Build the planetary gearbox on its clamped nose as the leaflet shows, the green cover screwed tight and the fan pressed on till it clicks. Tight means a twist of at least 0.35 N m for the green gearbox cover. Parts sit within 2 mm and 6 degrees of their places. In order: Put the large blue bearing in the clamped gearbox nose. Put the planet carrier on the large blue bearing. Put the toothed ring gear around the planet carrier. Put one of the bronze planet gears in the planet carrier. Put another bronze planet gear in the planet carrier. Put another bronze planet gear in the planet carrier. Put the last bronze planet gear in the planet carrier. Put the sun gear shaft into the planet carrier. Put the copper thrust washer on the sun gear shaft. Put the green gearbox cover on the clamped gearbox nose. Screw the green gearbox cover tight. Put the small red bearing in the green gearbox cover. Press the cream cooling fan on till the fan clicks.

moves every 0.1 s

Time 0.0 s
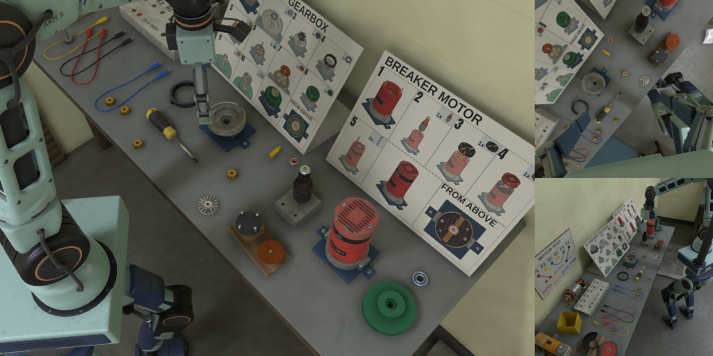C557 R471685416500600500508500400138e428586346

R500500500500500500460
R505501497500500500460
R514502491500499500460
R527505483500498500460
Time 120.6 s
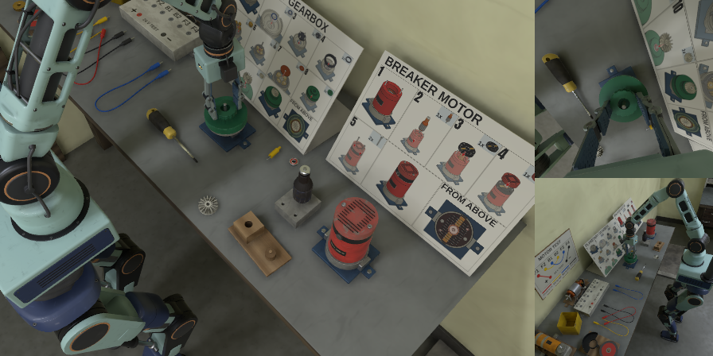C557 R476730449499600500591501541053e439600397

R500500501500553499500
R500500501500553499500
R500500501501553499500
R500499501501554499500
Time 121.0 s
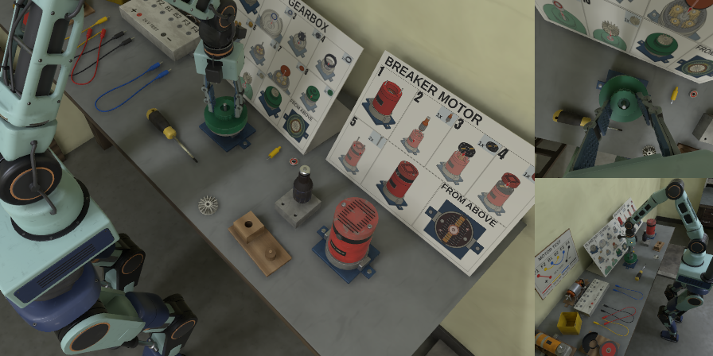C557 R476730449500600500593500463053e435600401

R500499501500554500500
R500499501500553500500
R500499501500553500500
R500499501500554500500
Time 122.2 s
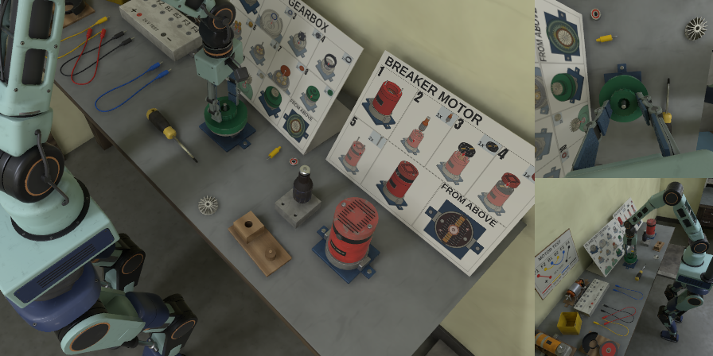C557 R476730449500600500440500420053e424600412

hold
R500499501500502500510
hold
hold
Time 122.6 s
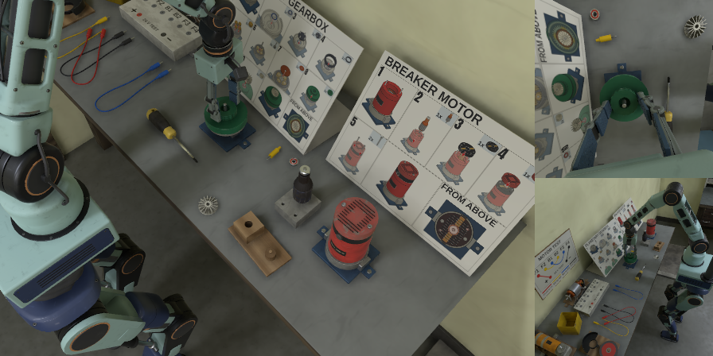C557 R476730449500600500439500421063e424600412

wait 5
R500500499
hold
hold
hold
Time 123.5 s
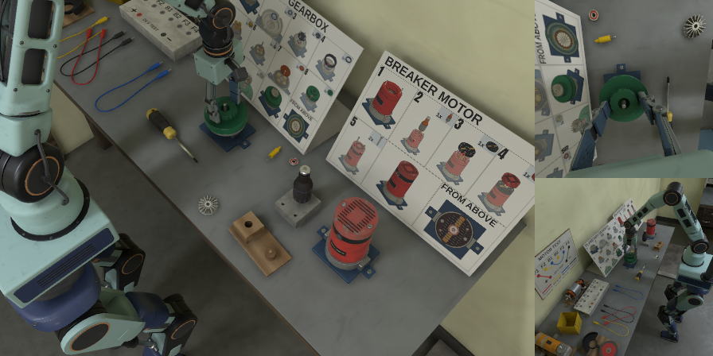C557 R476730449500600500439500421064e424600412

R500492500
R500483500
R500476500
R501475499500498500500
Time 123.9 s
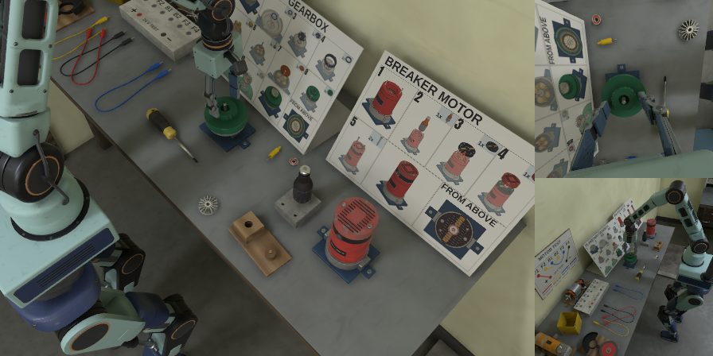C557 R476724449500600500439500421064e422598409

R509481494500491500500
R518489488500483500472
R527497484500476500500
R531502482500471500500
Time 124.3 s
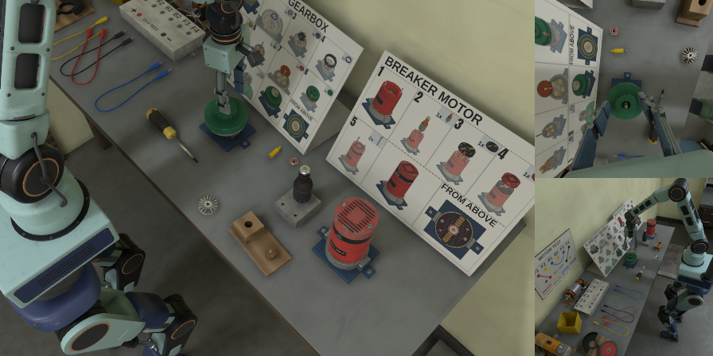C557 R483718445500600500459500409055e424597404

R532506480499469500500
R532508480499469500500
R533510480500469500500
R533511480500469500500
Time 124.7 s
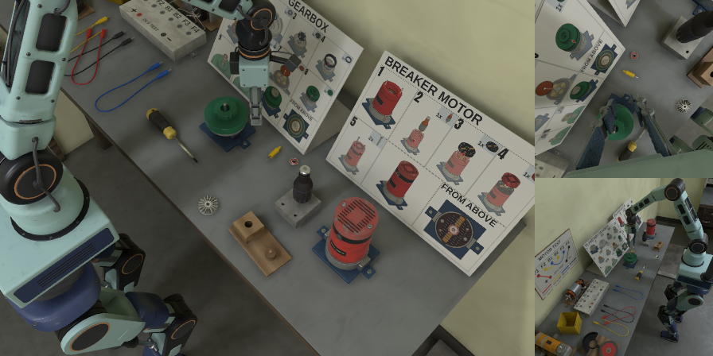C557 R497722436500600500505500400036e435600402

R533513480500469499500
R532516481500469499500
R531520481500471500500
R529524482500473500500
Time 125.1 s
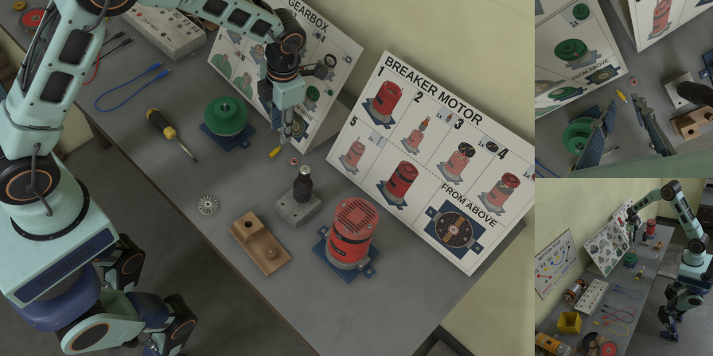C557 R511729427499600500549500413036e447606399

R521528487500479499500
R513530492500487499500
R506524497500494499500
R502516499
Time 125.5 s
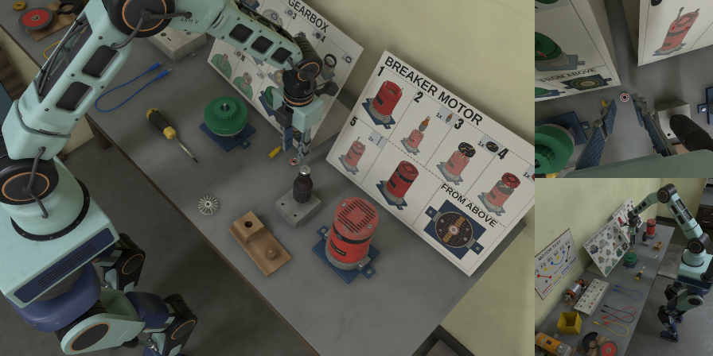C557 R518740424500600500567500426036e456613398

R500508499
R500504500
R500502500500500500500
hold
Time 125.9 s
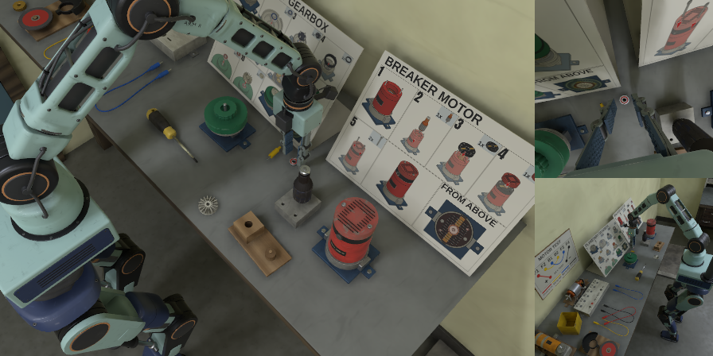C557 R518743423500600500567500426036e457615398

hold
hold
R499503500500497500500
R499508499500494500500
